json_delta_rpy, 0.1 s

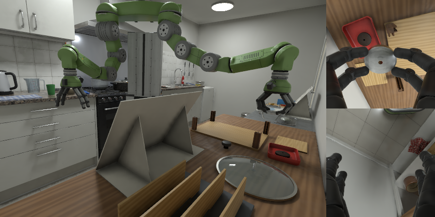R 384 -251 1000, 0 0 -100, 0 100 0, 126, tips 18 -74 147, 18 74 147, -18 74 147, -18 -74 147. L 375 711 1032, 0 0 -100, -72 -69 0, 37, tips 18 27 130, 18 -26 131, -18 -27 131, -18 26 131. Base. Camera 1143 334 1192, -97 -14 -22, -15 99 4

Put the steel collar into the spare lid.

{"left": {"grip": 0.18}, "base": {"forward": 20.2, "left": -4.0, "turn_left": 1.2}}
